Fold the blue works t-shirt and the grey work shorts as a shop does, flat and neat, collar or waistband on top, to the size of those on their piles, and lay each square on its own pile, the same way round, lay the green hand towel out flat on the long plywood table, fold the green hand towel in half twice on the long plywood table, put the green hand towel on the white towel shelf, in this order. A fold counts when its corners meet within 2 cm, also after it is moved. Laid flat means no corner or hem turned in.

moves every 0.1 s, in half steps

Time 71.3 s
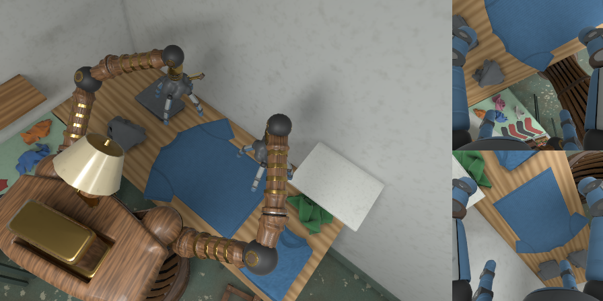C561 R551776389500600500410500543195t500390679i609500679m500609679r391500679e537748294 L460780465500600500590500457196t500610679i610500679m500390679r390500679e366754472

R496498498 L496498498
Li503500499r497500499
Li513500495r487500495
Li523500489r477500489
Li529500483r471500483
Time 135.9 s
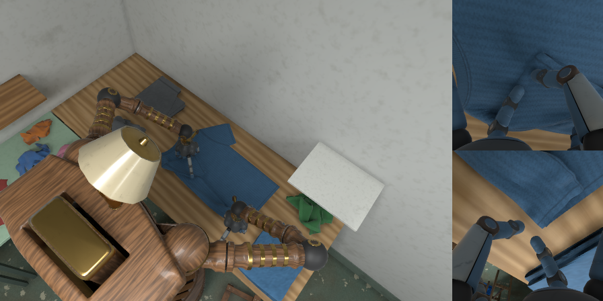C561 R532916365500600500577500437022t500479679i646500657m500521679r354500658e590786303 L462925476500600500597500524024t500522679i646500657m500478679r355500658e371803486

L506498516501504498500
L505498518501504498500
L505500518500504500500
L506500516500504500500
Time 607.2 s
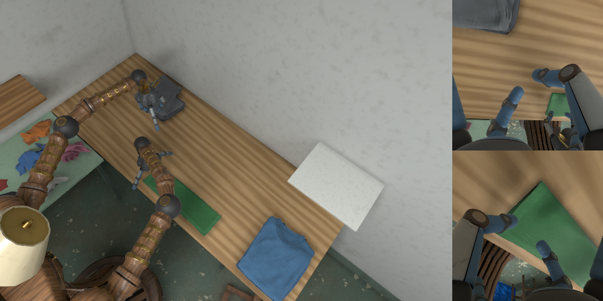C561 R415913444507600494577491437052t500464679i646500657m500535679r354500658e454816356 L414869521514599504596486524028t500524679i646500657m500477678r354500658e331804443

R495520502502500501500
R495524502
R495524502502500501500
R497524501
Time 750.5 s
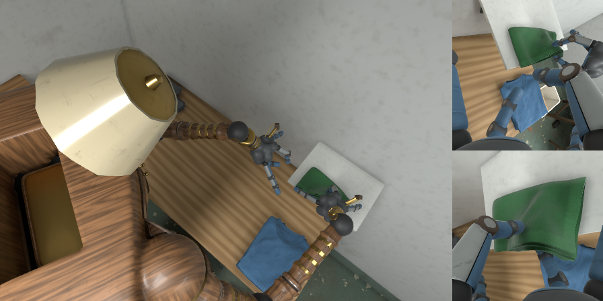C561 R629821374518573566480568430024t500479678i642500660m500523678r358500661e540788259 L574795403574567490566426492031t500525679i644500660m500475679r354500658e432793437

R496464483497510501500r499500499
R496468485496506500500t500496501i503500497m500502501r496500497
R496470485496504500500i503500497
R497470486497502503500m500502501
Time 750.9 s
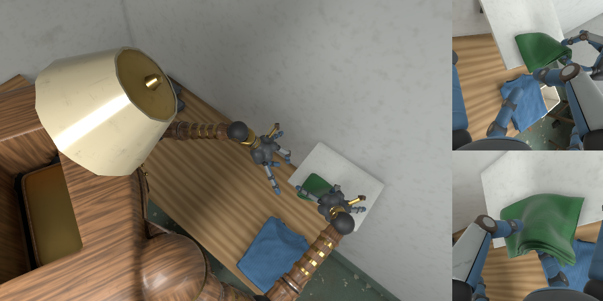C561 R629814371522575563476566429029t500476679i645500659m500525679r355500658e540788257 L574795403574567490566426492031t500525679i644500660m500475679r354500658e432793437

R500470485497502503500t500499500m500501500
R500470485497502501500
R497472486497502501500
R499472487496502500500
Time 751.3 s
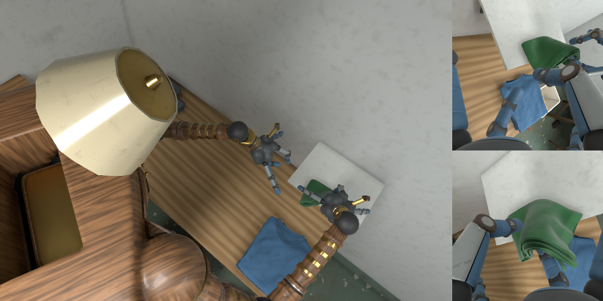C561 R630809368522577561474564428032t500475679i646500657m500526679r354500658e542786255 L574795403574567490566426492031t500525679i644500660m500475679r354500658e432793437

R502470486496502500500
R501470487497502503500m500498499
R501474487497502503500
R501484494
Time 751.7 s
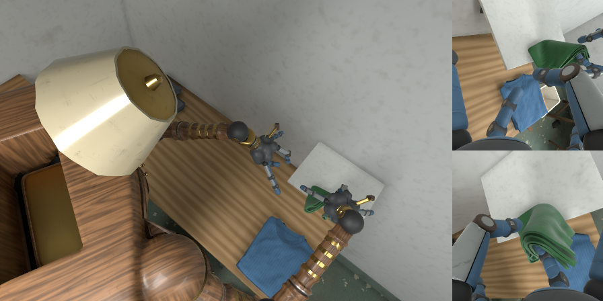C561 R631803365522579558472562427031t500475679i646500657m500526679r354500658e546783254 L574795403574567490566426492031t500525679i644500660m500475679r354500658e432793437

Rm500498499
R496498500m500499500
R496498498
hold
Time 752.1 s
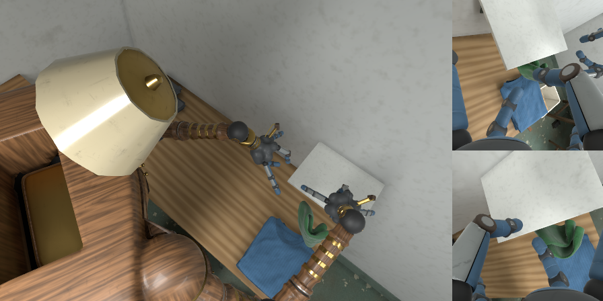C561 R631802365522579558472562427030t500475679i646500657m500524679r354500658e546782254 L574795403574567490566426492031t500525679i644500660m500475679r354500658e432793437

hold
hold
hold
hold
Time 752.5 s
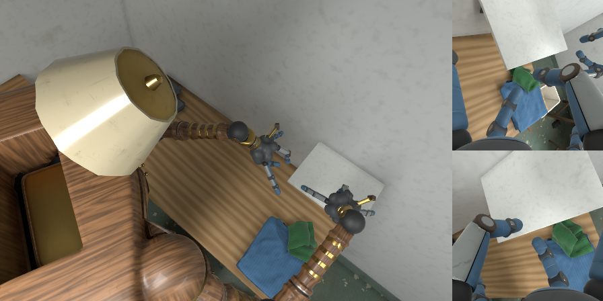C561 R631802365522579558472562427030t500475679i646500657m500524679r354500658e546782254 L574795403574567490566426492031t500525679i644500660m500475679r354500658e432793437

hold
hold
hold
hold
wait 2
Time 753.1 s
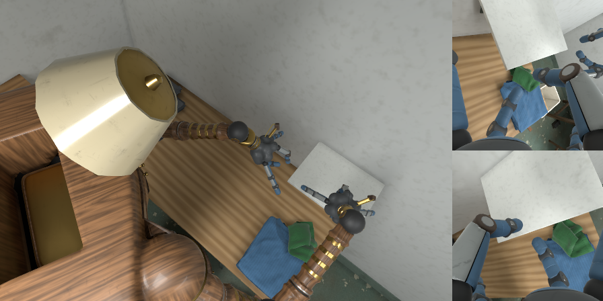C561 R631802365522579558472562427030t500475679i646500657m500524679r354500658e546782254 L574795403574567490566426492031t500525679i644500660m500475679r354500658e432793437

R496496498500504500500t500498500m500503500 L495498502
R493494495499506502500t500492500m500509500 L490496507501498503500
R491490492496510505500t500490500m500511500 L481492513
R490486489495514507500 L476488520500498504500
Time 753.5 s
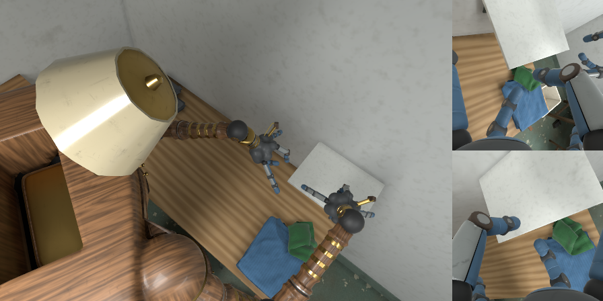C561 R630801363523580556467560427044t500468679i646500657m500531679r354500658e546783254 L573795404573568491567427492031t500525679i644500660m500475679r354500658e431793438

R487482485493520510500 L469486530499496506500
R484480482493524512500 L462484536500496509500
R484478482490526513500 L459482539500496509500
R484478482490526513500 L461482540500496509500
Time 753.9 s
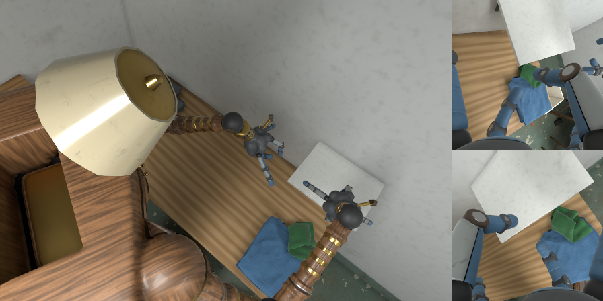C561 R628797359525585547449552432051t500465679i646500657m500536679r354500658e548781255 L565791412569572493572430494031t500525679i644500660m500475679r354500658e428791442

R485478480490524513500 L462482538500496509500
R485478480492524514500 L462482538501496512500
R485478478492526514500 L462482538501496512500
R485480480490526513500e526474505 L462482536500496509500
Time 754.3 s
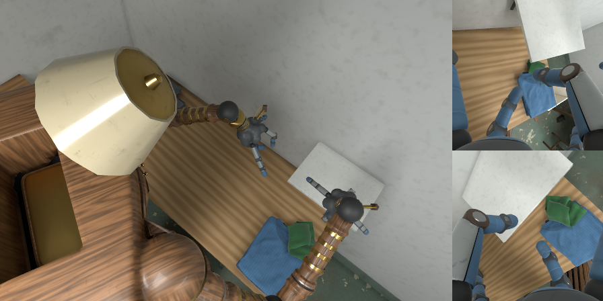C561 R625793354524590536432542441051t500465679i646500657m500536679r354500658e551779257 L557788420564577496577436496031t500525679i644500660m500475679r354500658e425787447

R485478480490524513500e536464494 L462484536500496509500
R483478479490524513500e541458487 L462484538500496509500
R485480478492526514500e541456487 L462482536500496509500
R485478478492526514500e540454489 L462482536500496511500
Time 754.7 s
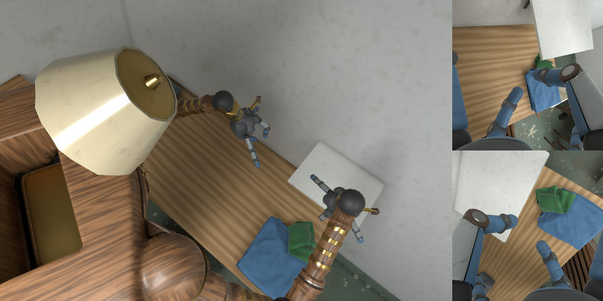C561 R622789350521594525417531453051t500465679i646500657m500536679r354500658e558771254 L548784429559581498581441499031t500525679i644500660m500475679r354500658e421784452

R485478478492526514500e538454493 L462482536501496512500
R485480480491524516500e536452494 L462482538502496510500
R485480478491524516500e536450494 L460482537500496509500
R485478478490524513500e534452493 L460482537500494509500
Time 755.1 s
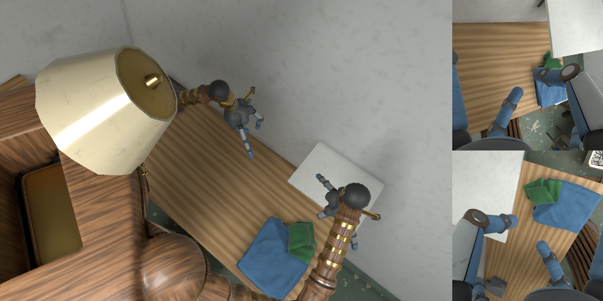C561 R619785345515598515407519469051t500465679i646500657m500536679r354500658e565762251 L540781437553585500585447501030t500525679i644500660m500475679r354500658e417779456

R485478478490526513500e533454495 L462482536500496509500e488468532
R485478478492526514500e530452496 L462482536500496511500e480446550
R487478479492524514500e528452495 L462484538500496511500e477446547
R487480479492524514500e527452494 L462484536500496509500e474448543
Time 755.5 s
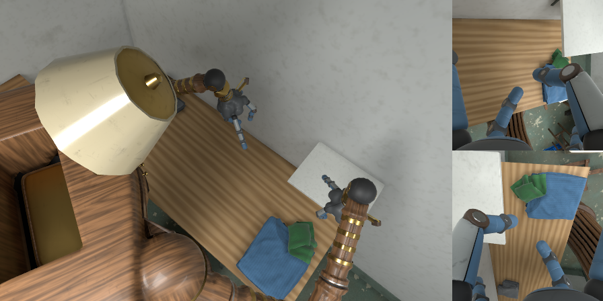C561 R616780340508600505401508488051t500465679i646500657m500536679r354500658e571752249 L531777446547588501588453504030t500525679i644500660m500475679r354500658e412770464

R488482482493522512500e523454493 L467486529501496507500e477444542
R490484483494516508500e519458491 L475488522501498507500e485458530
R492490488497510507500e514466493 L483490514e495478515
R497494492498506504500e511476496 L488494508499498502500
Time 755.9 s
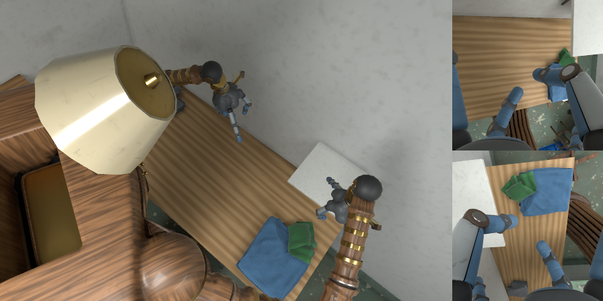C561 R614777337501600500400501501051t500465679i646500657m500536679r354500658e575743246 L526775452543590503590457505030t500525679i644500660m500475679r354500658e407762470

R498498495499502502500e506486501
hold
L499498497
hold
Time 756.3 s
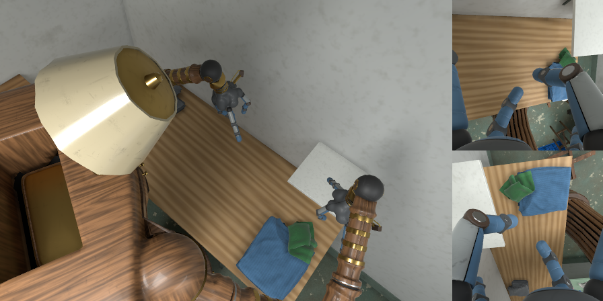C561 R614777337500600500400500502051t500465679i646500657m500536679r354500658e575742246 L525775452542591503590458506031t500525679i644500660m500475679r354500658e406762470

hold
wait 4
L499500497
R499504497e503504503 L499504497e509504504
R499512497e503512503 L497510497e509510504
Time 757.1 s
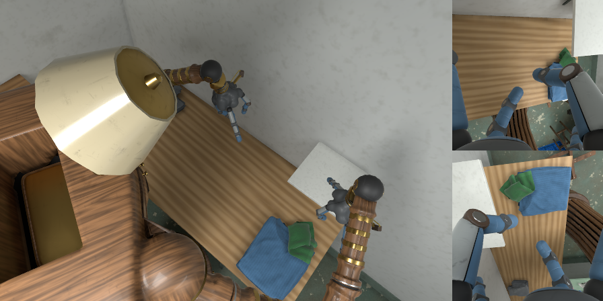C561 R614778337500600500400500502051t500465679i646500657m500536679r354500658e575742246 L525775452542591503590458506031t500525679i644500660m500475679r354500658e406762470

R496518498e502518505 L497518497e507518503
R496522498e502522505 L499524497e508522501
R499530497e502530505 L498530499e508530501
R499536497e502536505 L496534498e507536503
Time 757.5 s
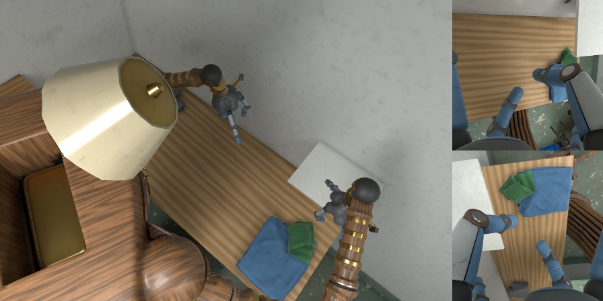C561 R614783337500600500400500502051t500465679i646500657m500536679r354500658e575748246 L525781452542591503590458506031t500525679i644500660m500475679r354500658e406768470

R496540498e502542505 L497540497e507540503
R496544498e500544504 L499546497e506544501
R499550497e498546504 L498550499e503546497
R499550497e498544504 L496550498e503546497
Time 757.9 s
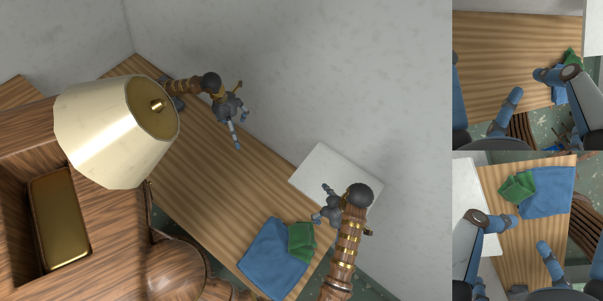C561 R614794337500600500400500502051t500465679i646500657m500536679r354500658e575758246 L525792452542591503590458506031t500525679i644500660m500475679r354500658e406778470

R497546497e501542503 L497546497e504544500
R497540497e503540503 L497540497e507540503
R498540499e502542505 L499540497e508540501
R498538499e502540505 L499538497e510540502
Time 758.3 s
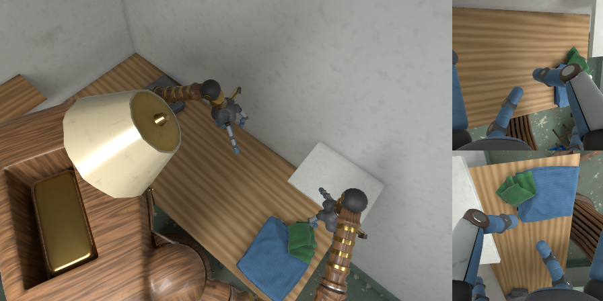C561 R614804337500600500400500502051t500465679i646500657m500536679r354500658e575768246 L525802452542591503590458506030t500525679i644500660m500475679r354500658e406788470

R497542497e500540504 L499542497e508542501
R497540497e501540503 L497540497e507540503
R498540499e502540505 L497538497e507540503
R498540499e502542505 L496540498e506540501
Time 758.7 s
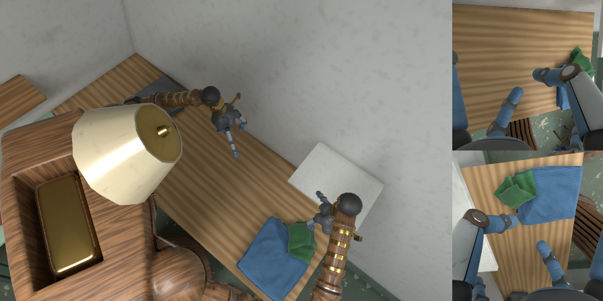C561 R614814337500600500400500502051t500465679i646500657m500536679r354500658e575777246 L525811452542591503590458506030t500525679i644500660m500475679r354500658e406797470

R497540497e502540505 L498540499e506540501
R497540497e501540503 L499542497e506540501
R499540497e502540505 L499540497e507540503
R498542499e502542505 L496540498e505542502
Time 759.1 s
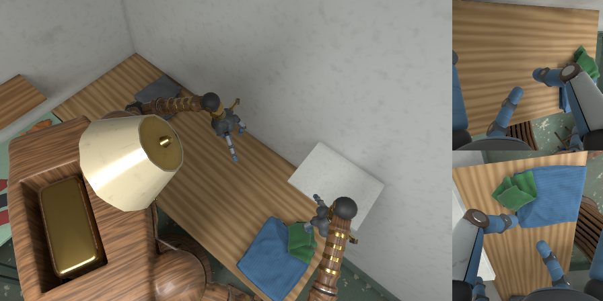C561 R614823337500600500400500502051t500465679i646500657m500536679r354500658e575787246 L525821452542591503590458506031t500525679i644500660m500475679r354500658e406807470

R498540499e502540505 L496540498e507540503
R498540499e502542505 L499542497e508542501
R497542497e500542504 L499542497e506542501
R497542497e501540503 L499540497e506540501
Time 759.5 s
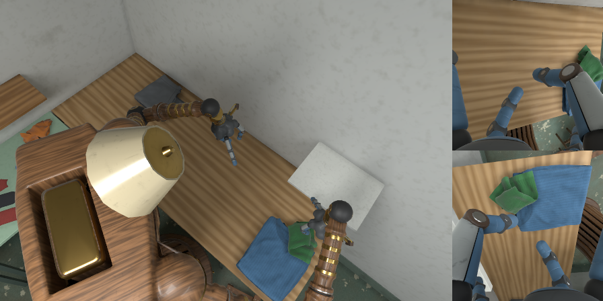C561 R614833337500600500400500502051t500465679i646500657m500536679r354500658e575796246 L525830452542591503590458506031t500525679i644500660m500475679r354500658e406817470

R499538497e503538503 L496536498e507538503
R498540499e502540505 L496540498e507540503
R498542499e502544505 L498542499e506542501
R498542499e500542504 L499542497e506542501
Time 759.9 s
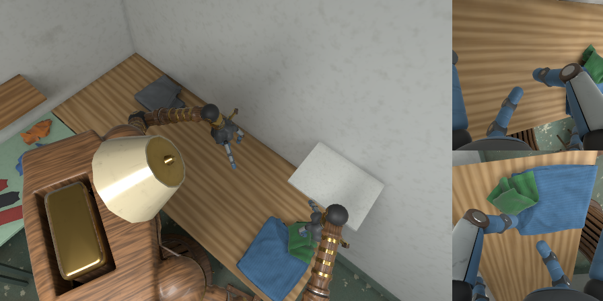C561 R614842337500600500400500502051t500465679i646500657m500536679r354500658e575806246 L525840452542591503590458506031t500525679i644500660m500475679r354500658e406826470

R499538497e501540503 L499538497e507538503
R497540497e501542503 L499542497e506540501
R497538497e501540503 L498538499e506540501
R498538499e503538503 L496536498e505538502
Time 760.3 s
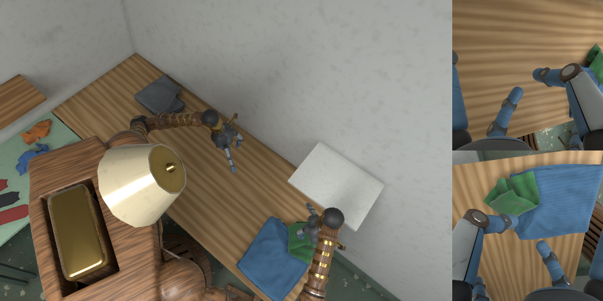C561 R614851337500600500400500502051t500465679i646500657m500536679r354500658e575815246 L525849452542591503590458506031t500525679i644500660m500475679r354500658e406835470

R498540499e502540505 L497540497e505540502
R498542499e500542504 L499542497e506542501
R499540497e501540503 L498540499e506540501
R499540497e501540503 L498540499e506540501
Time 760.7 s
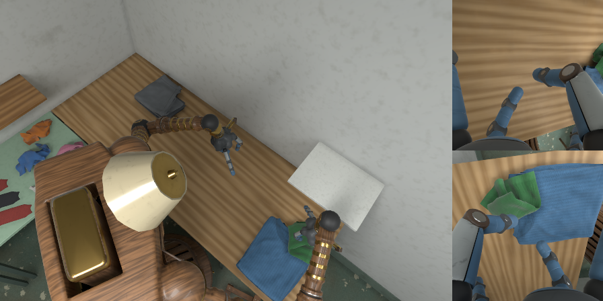C561 R614861337500600500400500502051t500465679i646500657m500536679r354500658e575824246 L525858452542591503590458506031t500525679i644500660m500475679r354500658e406844470

R497540497e500542504 L498540499e506540501
R498538499e500540504 L499538497e505538502
R498536499e503538503 L499536497e507538503
R498536499e503538503 L498536499e507538503
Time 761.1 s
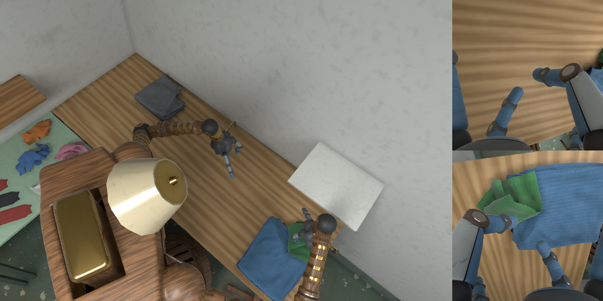C561 R614870337500600500400500502051t500465679i646500657m500536679r354500658e575833246 L525867452542591503590458506030t500525679i644500660m500475679r354500658e406853470

R499532497e503538503 L498532499e509536504
R499526497e503532503 L496526498e508532506
R498520499e503524503 L497520497e507524503
R498514499e500516504 L498514499e506514501
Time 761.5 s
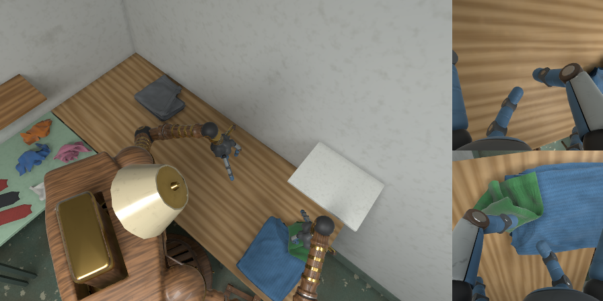C561 R614876337500600500400500502051t500465679i646500657m500536679r354500658e576840246 L525874452542591503590458506031t500525679i644500660m500475679r354500658e407861471

R496508498 L498508499e506506501
Le504502500
R499502497
hold
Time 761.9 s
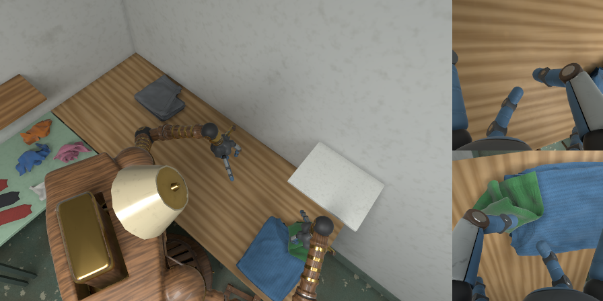C561 R614877337500600500400500502051t500465679i646500657m500536679r354500658e576842246 L525875452542591503590458506031t500525679i644500660m500475679r354500658e407862471

hold
hold
R500500500500502500500t500501500e504490500
R504502502500506500500t500505498i498500501m500494498r501500501e507482499
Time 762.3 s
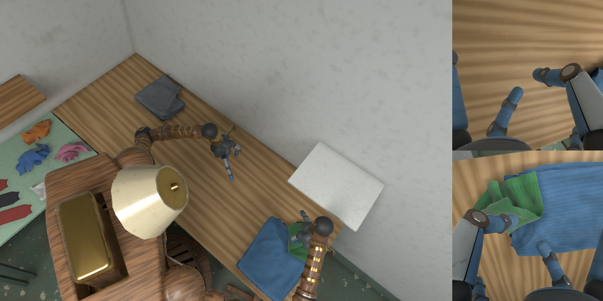C561 R614877337500600500400500502051t500465679i646500657m500536679r354500658e576841246 L525875452542591503590458506031t500525679i644500660m500475679r354500658e407862471

R507506503501508503500t500502500i500499500m500498500r500500499e508482501
R510510507501510503500t500503499i500500501m500496499r501500500e508484506
R517514512501516503500t500507497i496500503m500489496r504500504e512478507
R520518513501520503500t500501499i499500501m500498499r499500500e514470508
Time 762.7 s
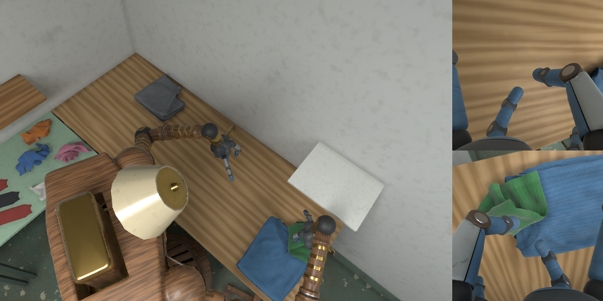C561 R617880339498600500401498511040t500470677i645500659m500530677r356500659e578836246 L525875452542591503590458506030t500525679i644500660m500475679r354500658e407862471

R521520511501520503500t500497502i502500498m500503502r498500499e514468508
R519520511503520503500i505500496e512470507
R519522511503520503500i505500496e511474509
R519522511501518503500e511476514
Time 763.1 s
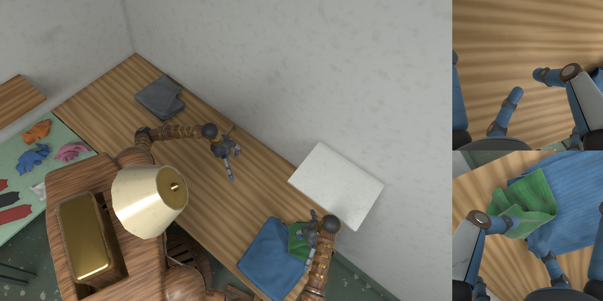C561 R621885342495600501404495527045t500467679i645500659m500532679r355500658e581830248 L525875452542591503590458506031t500525679i644500660m500475679r354500658e406862470

R518522510501516503500i501500499e508488517
R517524512503516503500
R516526509503516503500i502500498
R515526506503514503500
